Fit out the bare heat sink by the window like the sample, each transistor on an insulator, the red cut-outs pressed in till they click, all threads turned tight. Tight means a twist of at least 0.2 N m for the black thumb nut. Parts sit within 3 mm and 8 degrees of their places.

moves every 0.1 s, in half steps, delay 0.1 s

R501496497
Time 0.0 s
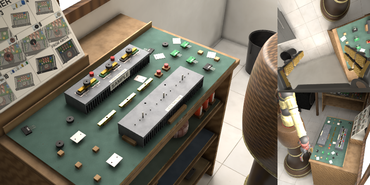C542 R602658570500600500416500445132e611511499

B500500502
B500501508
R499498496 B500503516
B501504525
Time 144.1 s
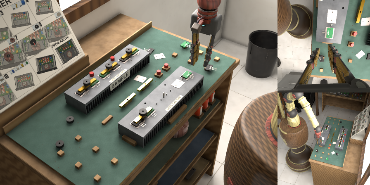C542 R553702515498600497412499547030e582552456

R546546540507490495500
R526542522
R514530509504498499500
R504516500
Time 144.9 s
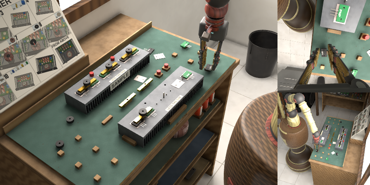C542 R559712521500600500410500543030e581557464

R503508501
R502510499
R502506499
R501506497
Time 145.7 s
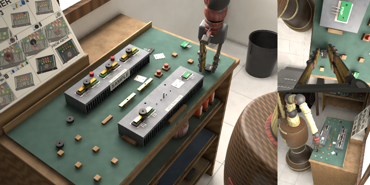C542 R559715521500600500409500542030e581559466

hold
R501498497500500500500
hold
hold
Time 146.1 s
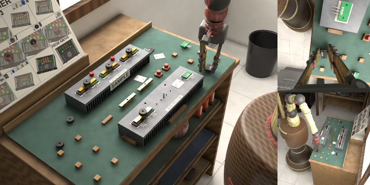C542 R559715521500600500409500542029e581559466

R502496499
hold
hold
hold
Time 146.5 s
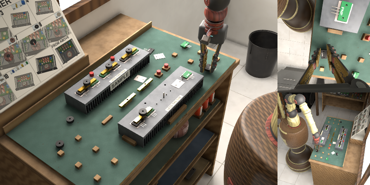C542 R559715521500600500409500542022e581559466

hold
hold
hold
R502484499
R501466497
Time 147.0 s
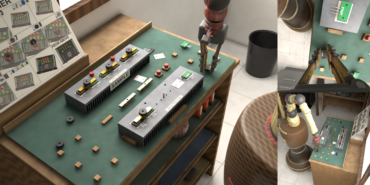C542 R559715521500600500409500542021e581559465

R494444491
R484430481500504500500
R467424466500508500500
R453428452498510501500
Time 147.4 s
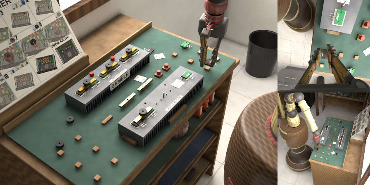C542 R557704519500600501410499543021e582552456

R442442439498512501500
R433458434498514501500
R429474429498514501500
R428484427498514501500
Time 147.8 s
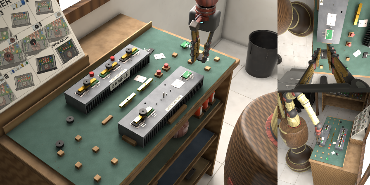C542 R542693505500600501415500552021e580546445

R428498425498514501500
R429512429498514501500
R442530441499512503500
R459542456499510503500
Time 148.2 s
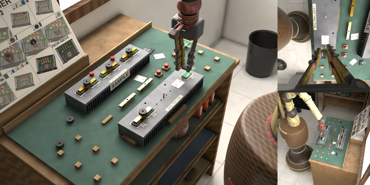C542 R529694492501600501419500559021e574547440

R480542476
R494534490
R502516499
hold
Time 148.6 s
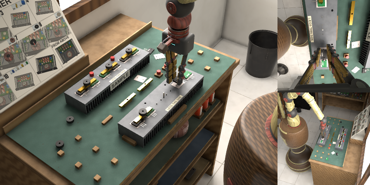C542 R525702488500600500421500562021e570550443

hold
hold
R501498497
hold
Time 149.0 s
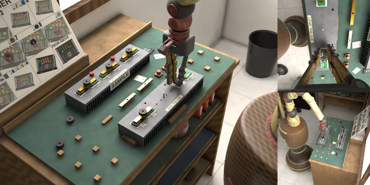C542 R525702488500600500421500562021e570550443

hold
R502500499
R502504499498498501500
R502506499
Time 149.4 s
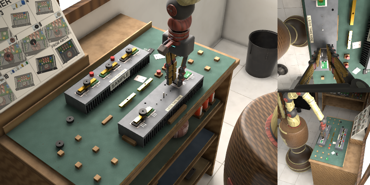C542 R525703488500600500421500561021e570550443

R502506499
R502506499
R502506499
hold
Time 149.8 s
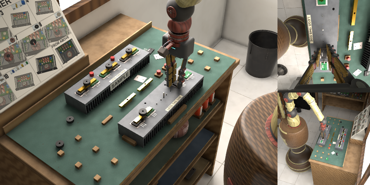C542 R525705488500600499421500561021e569551445

hold
R502498499501498502510
R502498499501498502506
R502498499500500500500
hold
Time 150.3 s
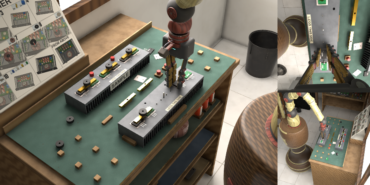C542 R525705488499600500420500560021e569551444

hold
hold
hold
hold
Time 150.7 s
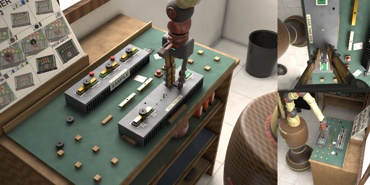C542 R525705488500600500421500561027e569551445

hold
R502482499
R503466501500498500521
R499450520499490503500
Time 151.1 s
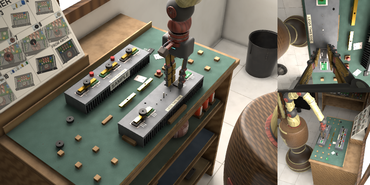C542 R525702488500600500420500560027e570550443

R496448540497480503500
R491458564495470504500
R488474573493464503500
R488488580493460503500
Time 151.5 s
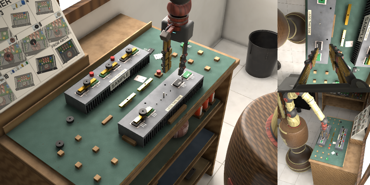C542 R523695499498600496410500544048e571549447

R488492580494460502500
R490498579494460502500
R490502577494460502500
R491510576494460502500
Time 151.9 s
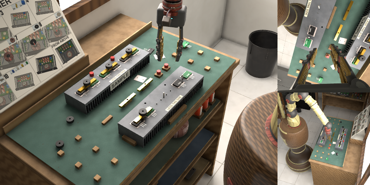C542 R520695518498599489401500514048e567555459

R490514579494460502500
R490522579494460500500
R490530577494462500500
R491542566496466500500
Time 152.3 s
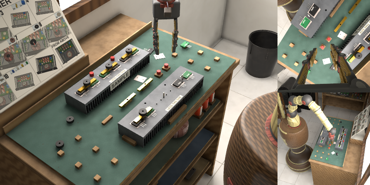C542 R518699532501599484401500489048e562566473

R495548552498472501500
R498546529500482500500
R500534511500490500500
R503516501
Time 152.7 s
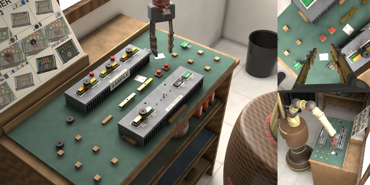C542 R517709540504598482403500475048e558575481

hold
R502496499
hold
hold
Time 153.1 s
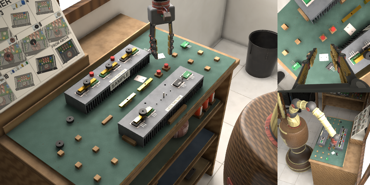C542 R517710540504598483403500475048e558576482

R502496499501500502460
R502496499501500502460
R504496499500500500460
hold
R501496497500500500463
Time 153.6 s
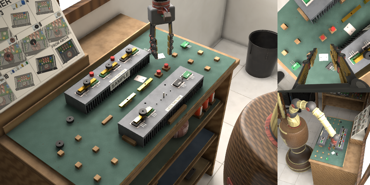C542 R517710540504598483403499475040e558576482

hold
hold
hold
hold
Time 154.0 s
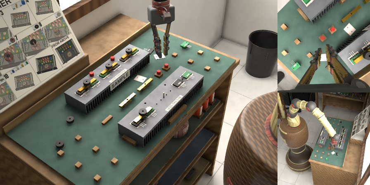C542 R517710540504598483403499475004e558575482

hold
R502500499
R502504499
R502518499
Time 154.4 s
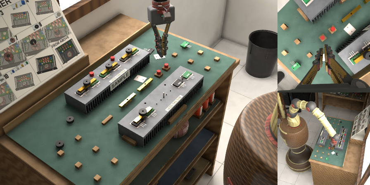C542 R517710540504598483403499475004e558576482

R502538499
R504544499
R503532497
R501510502503502501500
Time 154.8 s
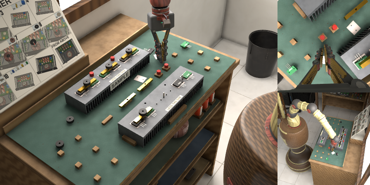C542 R517718540504598483403499475004e556580484

R499500503503506501500
R498500507500512500500
R494500513500522500500
R491500516500532500500
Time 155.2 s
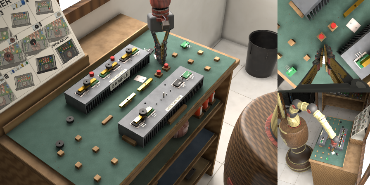C542 R516718541503598483402499482003e556581485

R490500519502538499500
R492500518500542500500
R495500519502542499500
R497500520502542499500
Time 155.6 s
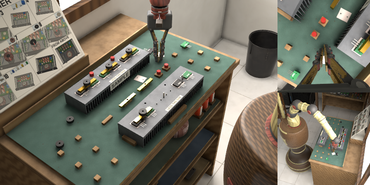C542 R513718545498598483401500513003e557583487

R497500520502542499500
R500500522501542502500
R500500522501542502500
R502500521500544500500
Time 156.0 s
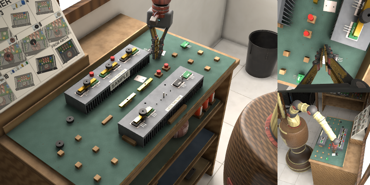C542 R513718548493598484407499537004e558583488

R504500520502544499500
R512500515502536499500
R528500506500526500500
R540500510500514500500
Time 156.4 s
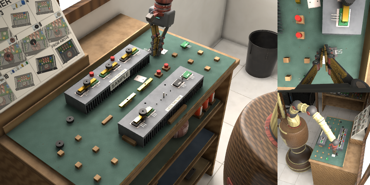C542 R515718551489599487420499560004e560583489

R545500521500506500500
R544500534
R540500542
R538500547
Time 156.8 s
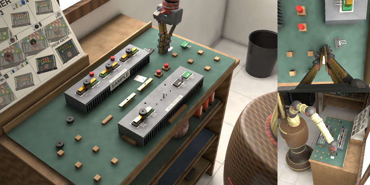C542 R522718557489599487421499561004e564584492

R537500546
R539502545
R539502545
R538502541
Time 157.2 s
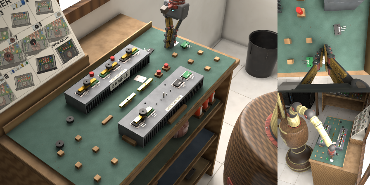C542 R529718567489598486421499561004e568587497

R534502536
R526502528
R519502521
R513502512
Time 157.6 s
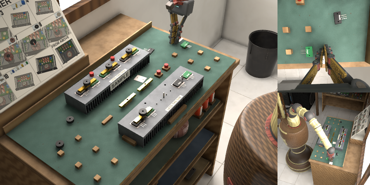C542 R533718573489598487421499561004e570590500

hold
hold
hold
R503494497
R500484494
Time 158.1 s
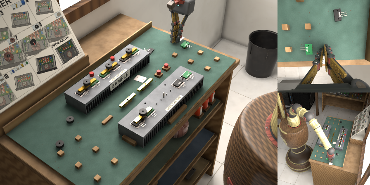C542 R534718573489599487421499561004e571590500

R500472496
R503460501
R516456524
R529460547500500500540
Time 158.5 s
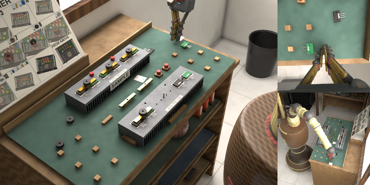C542 R534713574489599487421499561004e572587499

R537486561500500500540
R537516556500500500540
R525532537500500500540
R513528516500500500540
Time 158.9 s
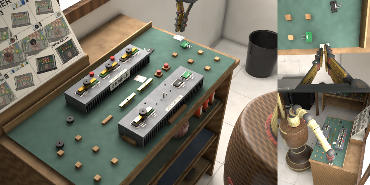C542 R541714586489598486421500561005e575595506

R503514501500500500540
R500504496502500499537
hold
hold
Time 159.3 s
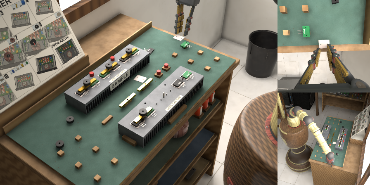C542 R542716586490599487421500561037e575596506

hold
hold
hold
hold
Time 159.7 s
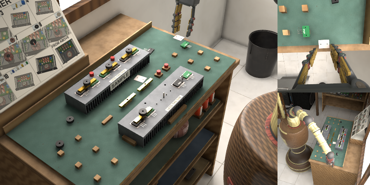C542 R542716586490599487421500561049e575596506

R499500496
R496506495502500499500
R496510495
R499508496502500499487
R502502499
